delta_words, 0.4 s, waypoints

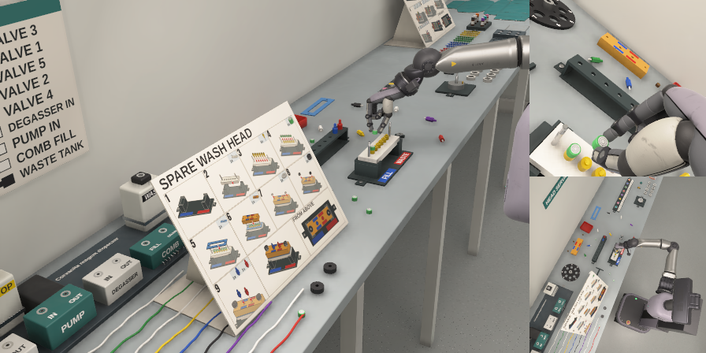R 248 593 1402, -16 96 -21, -86 -4 52, 2, tips 13 28 104, 13 49 106, 6 37 58, -8 34 52. Base. Camera 711, -2 45 89, 100 5 0

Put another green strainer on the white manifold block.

R right 3 down 17 away 3 tipaway 0 close 2t500502499i500497499m500500500r500500501 B500500500
